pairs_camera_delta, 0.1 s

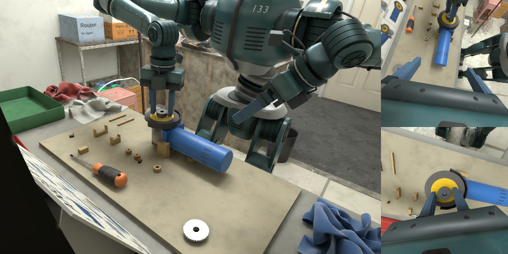R -82 -48 737, -7 88 47, 98 15 -14, 40. L 136 -39 563, -56 45 70, 62 -33 71, 110. Base. Camera 438, 7 -88 -47

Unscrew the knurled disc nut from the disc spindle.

R: position x=+0 y=+0 z=+0 rotation rx=-1.9 ry=+23.8 rz=+12.8 | base forward=+0 left=+0 turn_left=+0.0
